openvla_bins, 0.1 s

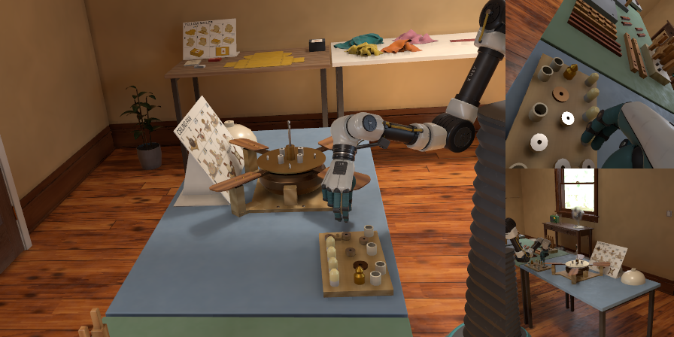R 247 116 1417, 10 92 38, -39 38 -84, 43, tips 15 18 124, 24 75 125, 6 75 125, -10 40 66, -21 39 59. Base. Camera 1524, -9 -92 -38

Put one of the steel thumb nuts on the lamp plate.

128 129 128 128 128 128 114 128 128 128 128 128 128 128 128 128 128 128 128 128 128 128 128 128 128
